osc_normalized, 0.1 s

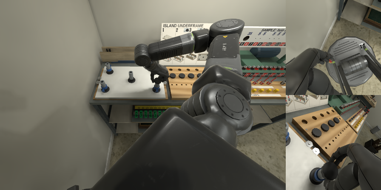R 288 -443 944, 1 0 -100, -54 -84 -1, 41, tips 15 17 124, 24 74 125, 6 73 125, -10 43 56, -22 41 51. L 101 145 789, -61 -35 -71, -75 -2 66, 96, tips 15 12 123, 21 -106 124, 4 -106 125, -13 -107 122, -28 -104 102. Base. Head -46 54. Camera 46 -55 1417, 40 -42 -81, -72 -69 1

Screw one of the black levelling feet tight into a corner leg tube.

[0.004, -0.001, -0.003, 0.001, -0.001, 0.131, 0.06, 0.000, -0.010, 0.000, 0.000, 0.007, 0.000, 0.000, 0.007, 0.000, 0.000, 0.000, 0.000, 0.000, 0.000, 0.000, 0.000, 0.000, 0.000, 0.000, 0.000, 0.000, -1.00, 0.000, 0.000, 0.000, 0.000, 0.000, 0.000, 0.000, 0.000, 0.000, 0.000, 0.000, 0.000, 0.000, 0.000, 0.000, 0.000, 0.000, 0.000, 0.000, 0.000]
